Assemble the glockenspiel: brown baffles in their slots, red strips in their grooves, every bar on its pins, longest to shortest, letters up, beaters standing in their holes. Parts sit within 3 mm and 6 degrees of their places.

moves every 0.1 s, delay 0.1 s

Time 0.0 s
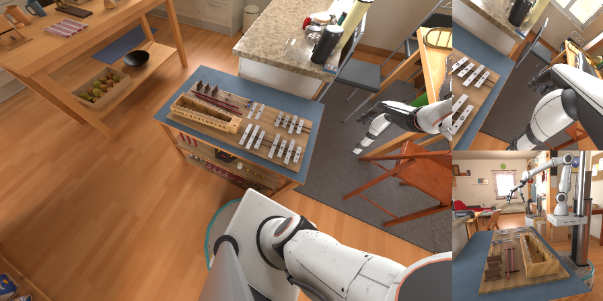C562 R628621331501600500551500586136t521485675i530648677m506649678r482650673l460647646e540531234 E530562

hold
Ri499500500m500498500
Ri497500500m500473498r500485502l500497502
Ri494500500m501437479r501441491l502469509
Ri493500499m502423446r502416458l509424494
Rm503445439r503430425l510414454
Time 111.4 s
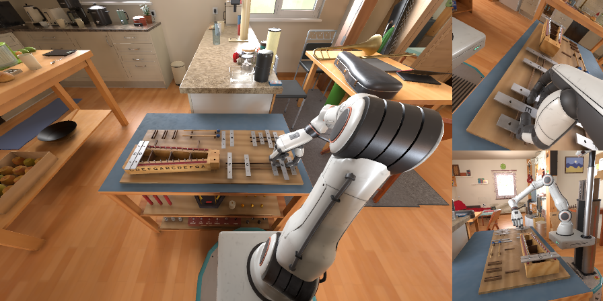C548 R570649360499599484400499505011t524544655i525590656m509561605r486557594l470555584e559540295 E500548

hold
Rt501500500
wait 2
Rt500504500i501496500
Rt500505500i501495500
hold
Rt500503500i500495500
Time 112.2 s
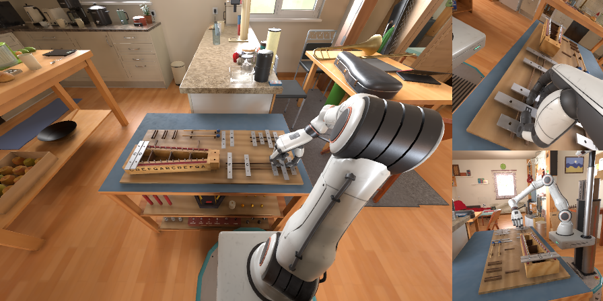C548 R570649360499599484400499505005t525548655i526586656m509561605r486557594l470555584e559540295 E500548

Rt499498500i500495500
Rt500501498i500497498m500500499r500500499
Rt500506496i501494496m500500496r500500496l501501497
Rt502511495i502492495m500499495l501501496
Rm500500495r500500496
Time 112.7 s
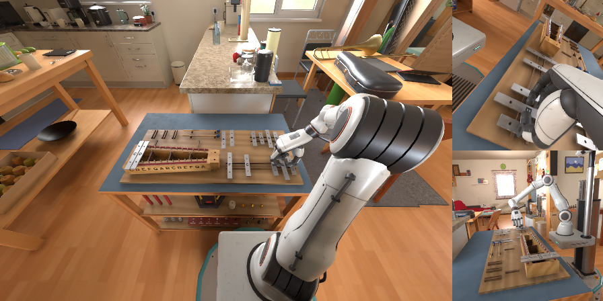C548 R570649360499599484400499505005t524547654i525584656m509561604r486557592l470556584e559540295 E500548

Rt501512495i502490495m500500495r500500496l501501496
R500497500m500500495r499500496
R499493500m500500496r499501496l500501497
R494490499m500500496r500501496l500501497
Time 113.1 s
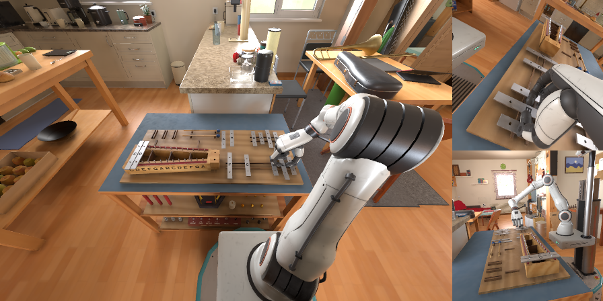C548 R570649360499599484400499505004t525547654i526584656m509561597r486557587l470557578e559540294 E500548

R483487499m500500496r500501496l500501497
R471484500
R459482501m500501497r499501497l500501497
R452481501
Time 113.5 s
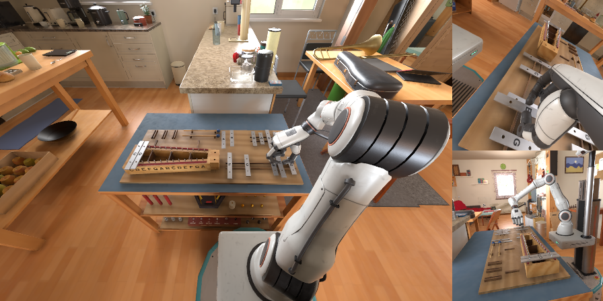C548 R563644360499599484400500505004t524547654i526584656m509561592r486558582l469558575e555537291 E500548

R450481501
R450482501t502512495m500502499r500502499
R449483501
R449485501
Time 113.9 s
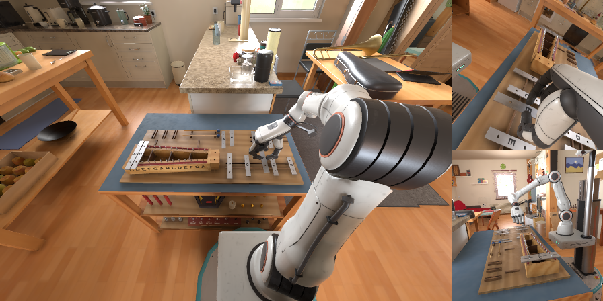C548 R542636361500599484400500504005t524547654i526584656m509563590r486559580l469559573e547534284 E500548

R448487501
R448490502
R448492502
R447493501
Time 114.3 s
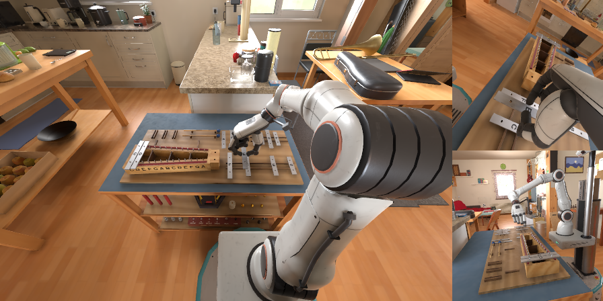C548 R519631362500599484400501504006t525547655i526584656m509564589r486560580l469559573e542533280 E500548

R447494501
R447494502
R447494502
R447494501
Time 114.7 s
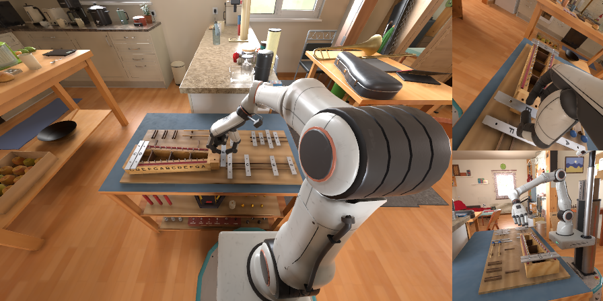C548 R495628363500599484400501504006t525547655i526584656m509564589r486560580l469559573e538533280 E500548

R447494501
R447494502
R448494502
R448494502
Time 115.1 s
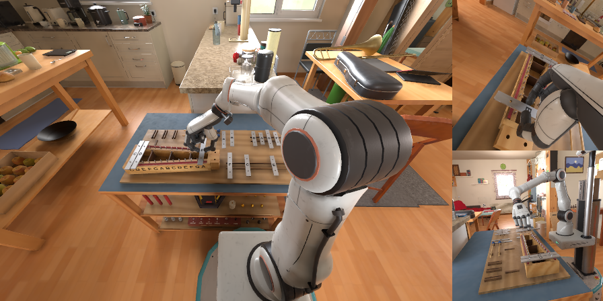C548 R472626364500599484400501504006t525547655i526584656m509564589r486560580l469559573e533534283 E500548

R447495502500501502500
R446496502
R448499502
R448501501
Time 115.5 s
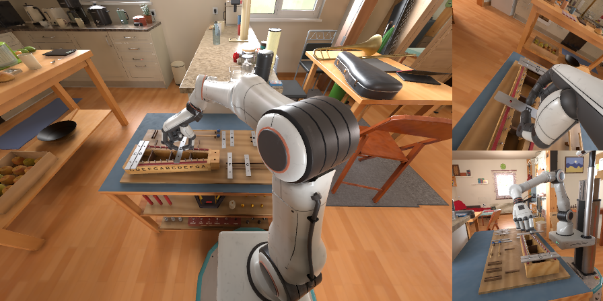C548 R448624365500599483400501505006t525547655i526584656m509564589r486560580l469559573e526537290 E500548

R447505502
R449506502
R452507502
R458508502
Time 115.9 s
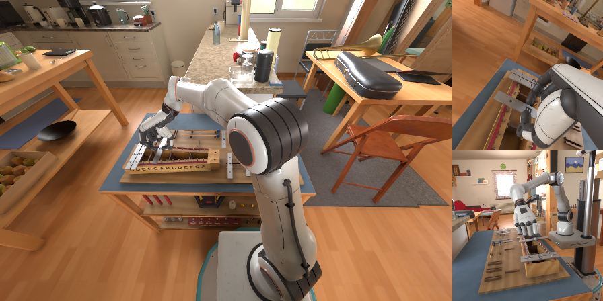C548 R425626366500599483400501505006t525547655i526584656m509564589r486560580l469559573e515542297 E500548

R472508501
R485506500
R495503501
R499500501501500501500
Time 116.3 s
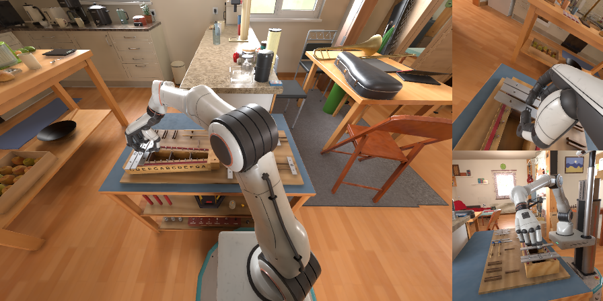C548 R412629366500599483400500505006t525547655i526584656m509564589r486560580l469559573e508547301 E500548

R501499500
hold
hold
hold
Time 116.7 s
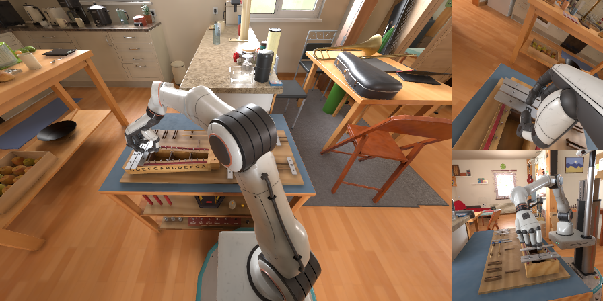C548 R411630366499599484400500505006t525547655i526584656m509564589r486560580l469559573e508547301 E500548

R502498500
hold
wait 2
R500499499
R498500499
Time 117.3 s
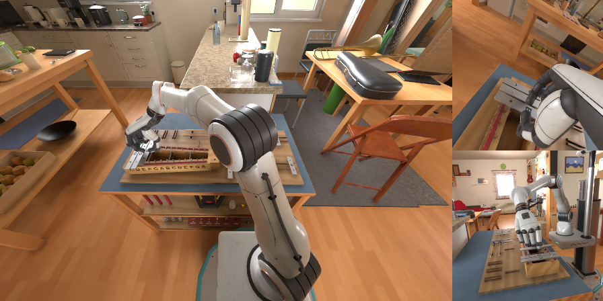C548 R411630367499599484400500505006t525547655i526584656m509564589r486560580l469559573e508547301 E500548

R496501499501499499500
R495502499
R495501499500499499500
R496501499
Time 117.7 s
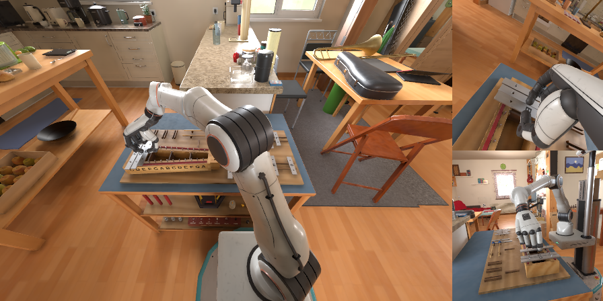C548 R409631367500599485400501504006t525547655i526584656m509564589r486560580l469559573e507548302 E500548

R497501499
R498502499501500500500
R500502499
R501503499
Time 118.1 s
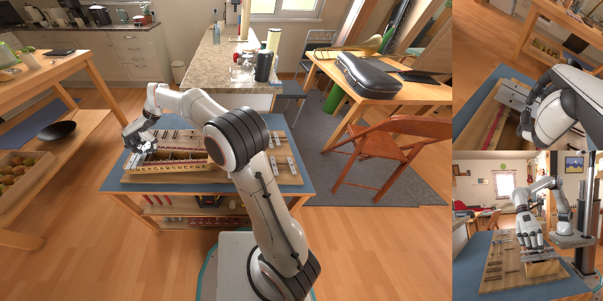C548 R408632367501599485400502503006t525547655i526584656m509564589r486560580l469559573e505549302 E500548

R501503500500500500500
R501504500
R501504499
R501504499
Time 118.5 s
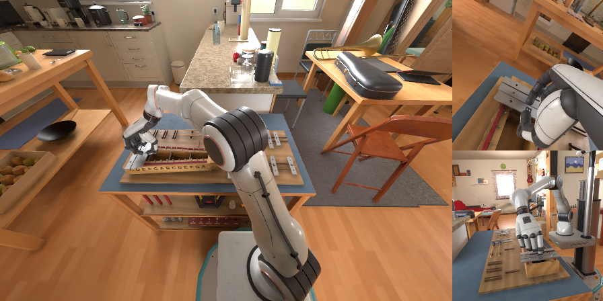C548 R408634367501599485400502503006t525547655i526584656m509564589r486560580l469559573e505549303 E500548

R501502499
R501498499
R501498499
hold
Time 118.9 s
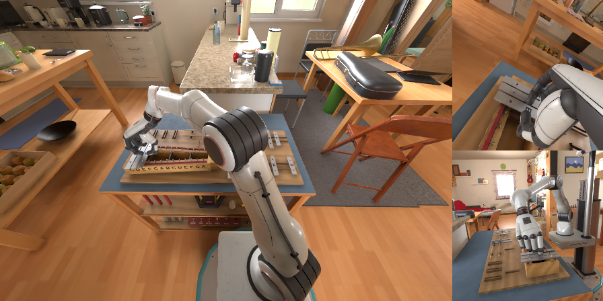C548 R408634367501599485400502503006t525547655i526584656m509564589r486560580l469559573e505550303 E500548

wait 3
Rt501509496i501493497r500501499
Rt500503499i500498499r500501500
Rt500499500i500501500r500499500
Rt500498500i500502500r500499500
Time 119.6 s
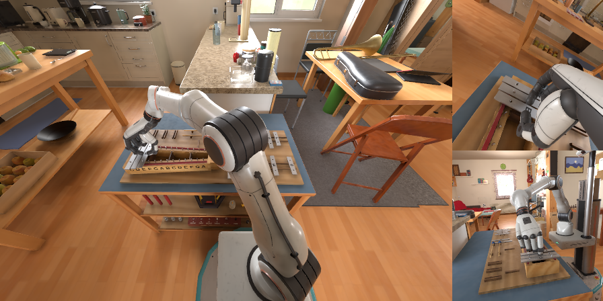C548 R408634367501599485400502503006t525547655i526584656m509564589r486561580l469559572e505549303 E500548

Rt500497500i500503500
Rt500497500i500504500m500499502r500500501l500499501
hold
Rr500500502l500499502
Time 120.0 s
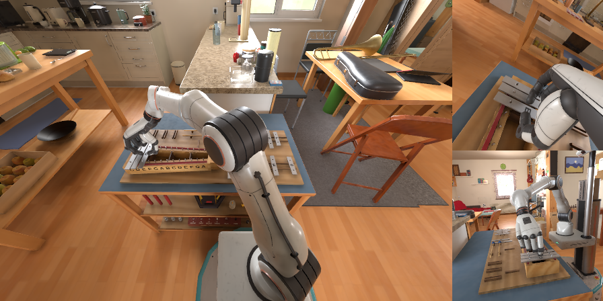C548 R408634367501599485400502503010t525544655i526588656m509563590r486559580l469559573e505549303 E500548

R501498499i499501500m500499507r500499506l500500504
R501495499m500499508
R503490499m500499508r500499506l500500504
R510483499m500500506r500499506l502497505
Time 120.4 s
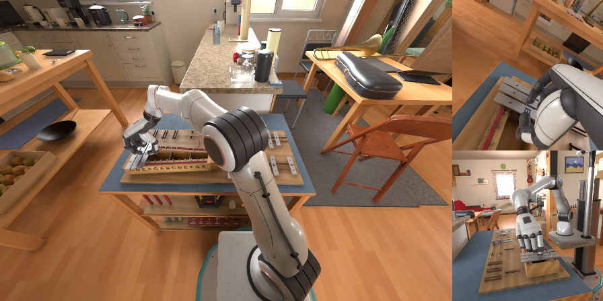C548 R408633366501599485400502503011t525543655i525589656m509562598r486558586l468558577e505549303 E500548

R519478500500500499500m500499504r500498504
R531475499t499500500m499500503r499500503l501498504
R540477499500499498500m499500503r499500503
R547479499500499497500l500500502
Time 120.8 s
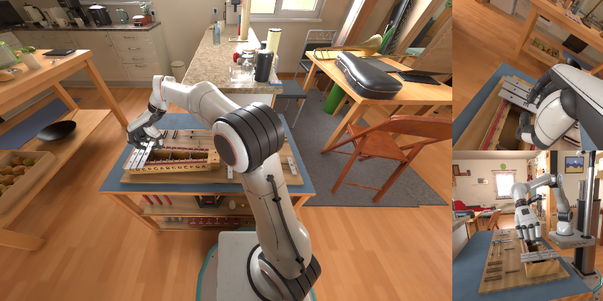C548 R418624366502599485400502503011t525543655i525590656m509561603r486557592l470555582e510545299 E500548

R549483498499500497500l500500502
R550489498499500497500m500501501
R550496499499499497500
R551503499499499496500
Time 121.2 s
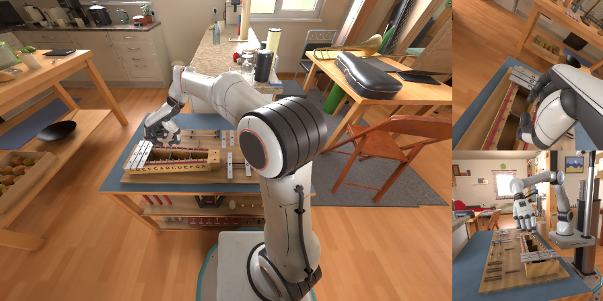C548 R439618366505599485400505503011t524543655i525590656m509561605r485557594l469555585e521539292 E500548

R551507499499499496500
R551509499499499496500
R550510499
R550511499499500496500
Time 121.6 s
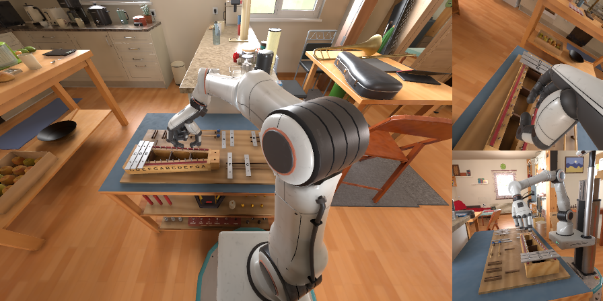C548 R462622366508599485400509502011t524543655i525590656m509562605r485557594l469555585e528536287 E500548

R551511499499500496500
R551510499499499496500
R551510499
R551511499499499497500
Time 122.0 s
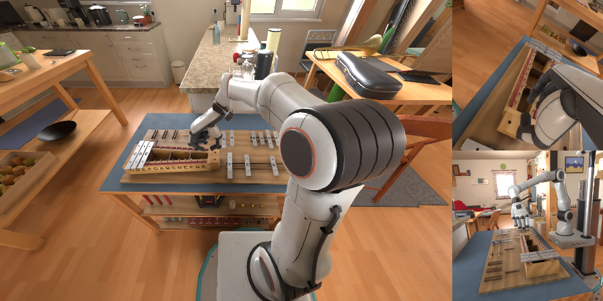C548 R484627366512598485401512502011t524543655i525590656m509562605r485557594l469555585e533534284 E500548

R550511499499500496500
R550512499499500496500
R549514499499499496500
R542519499
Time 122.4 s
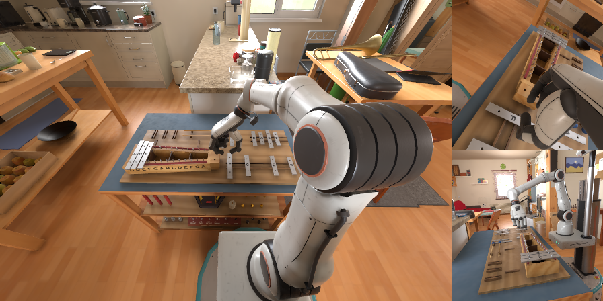C548 R506632365515598484401515502011t524543655i525590656m509562605r485557594l469555585e537533282 E500548

R531523499500500497500
R517523499
R506518499
R501509500500499499500
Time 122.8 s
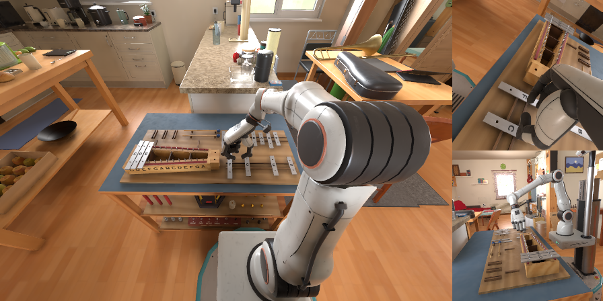C548 R517641365517597483402518502011t524543655i525590656m509562605r485557594l469555585e539534284 E500548

R500502500
hold
hold
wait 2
R500500499
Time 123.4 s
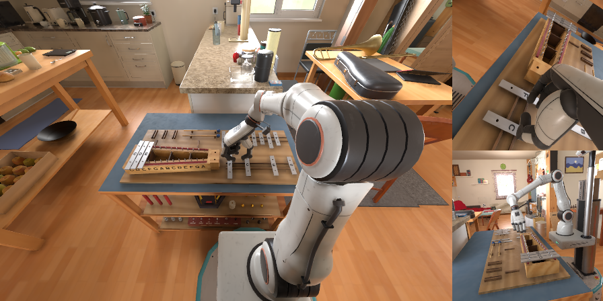C548 R517643365518597484402518501011t524543655i525590656m509562605r485557594l469555585e539534286 E500548

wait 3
R500502499
R500505498
R499506498
R497506498500501500500
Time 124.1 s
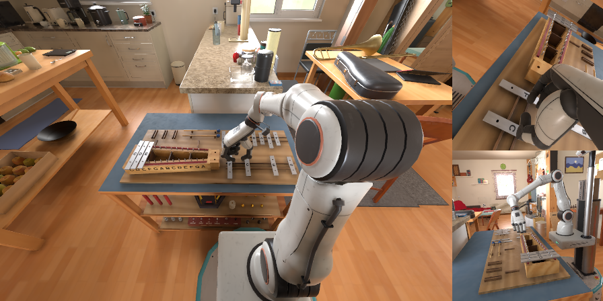C548 R517644365518597484402518501011t524543655i525590656m509562605r485557594l469555585e539534286 E500548

R495504498
R493501499
R491499500
R491499499
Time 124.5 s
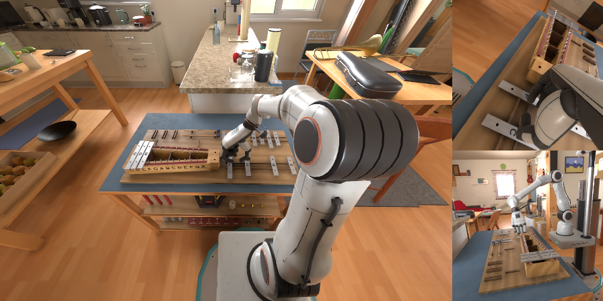C548 R514646364518597483402519502011t524543655i525589656m509562605r485557594l469555585e539534286 E500548

R489499499i499503501
R488499499i499505502
R487499499i499506502
R488499499i499505501
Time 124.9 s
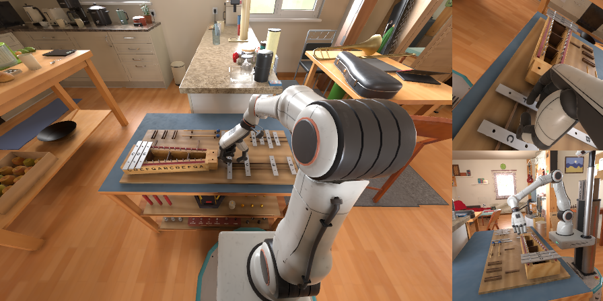C548 R511646364517597483402517502009t524543655i525587656m509562605r485557594l469555585e538535286 E500548

R489499500i499505501
R490499500
R490499499i499505500
R492498499i499505500
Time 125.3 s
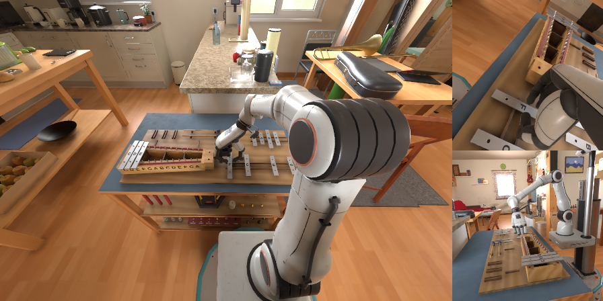C548 R507646364517597483402518502010t524543655i525588657m509562605r485557594l469555585e537535287 E500548

R501497498500500501500
R508495497500500503500
R508495495501501508500i500501500
R503495493501502512500i500497500
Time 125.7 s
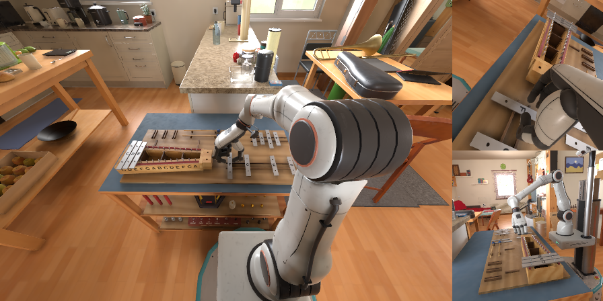C548 R507645364515597483401516502013t524543655i524593657m509562605r485557594l469555585e538534286 E500548

R501496493500502511500
R500497495500502508500
R500499497500501504500i500498499
hold
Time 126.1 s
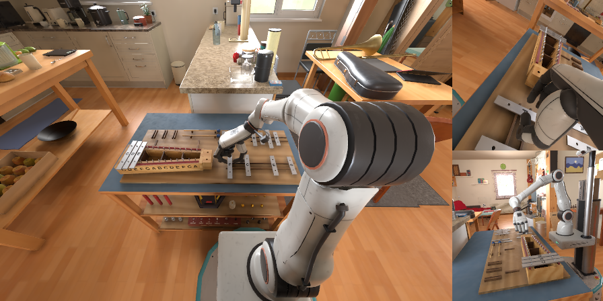C548 R506644361499599484400500505012t524543655i524591657m509562605r485557594l469555585e540534284 E500548

hold
Ri500499500
R500501500
R500503500
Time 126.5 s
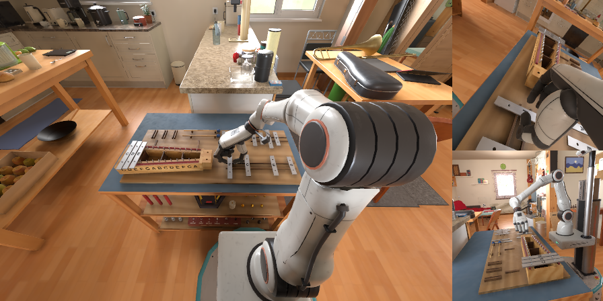C548 R506644361498599484400499505011t524543655i524591657m509562605r485557594l469555585e540534284 E500548

R500505499
R500505499
R500504499
R500504499
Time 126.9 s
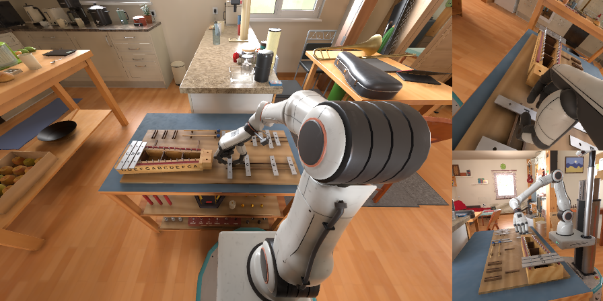C548 R506646361498599484400499505011t524543655i525591657m509562605r485557594l469555585e540534285 E500548

R500504499
R500504499
R501504499
R501504500
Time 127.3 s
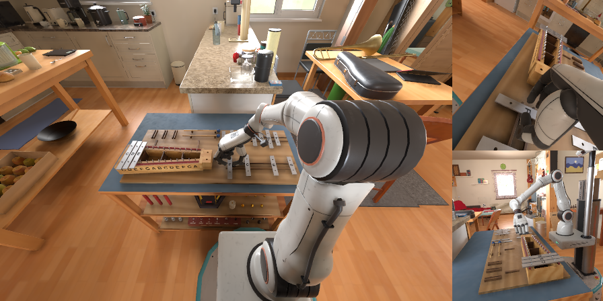C548 R506648361498599484400499505011t524543655i525591657m509562605r485557594l469555585e540534286 E500548

hold
hold
R500499499
hold
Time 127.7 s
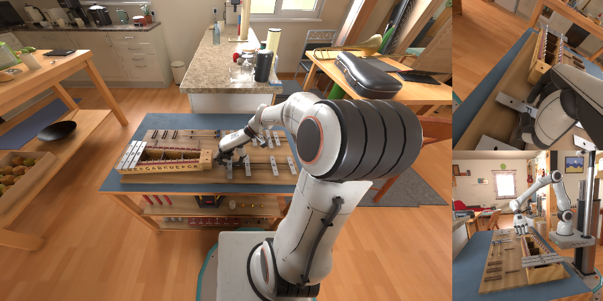C548 R506649361498599484400499505011t524543655i525591657m509562605r485557594l469555585e540534286 E500548

Rt500502500i500497500
Rt501504500i501495500
Ri501494500
Rt500504500i501494500
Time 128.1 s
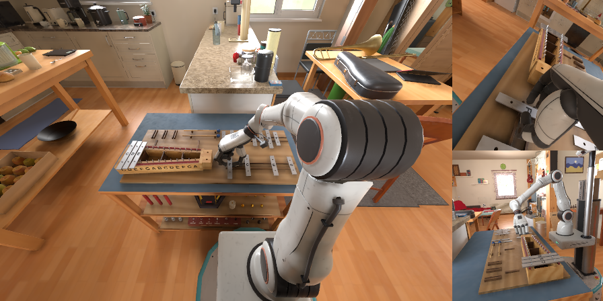C548 R506649361498599484400499505007t524546655i525587657m509562605r485557594l469555585e540534286 E500548

Ri501494500
Rt499503500i500494500
Rt500502498i500496497m500500499r500500499l501500499
Rt501506496i501492495m500500496r500500496l501501496
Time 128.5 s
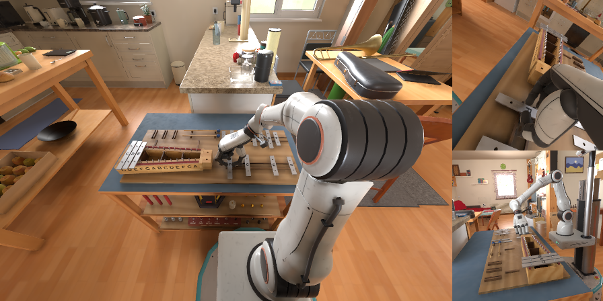C548 R506649361498599484400499505004t524547656i525584659m509562605r485557594l469555585e540534286 E500548

Rt501511494i502489493m500500495
Rm500500495r500500496l501501496
Rt501513494i502488494m500500496r500500496l501501496
R501495500m500500496r500501496
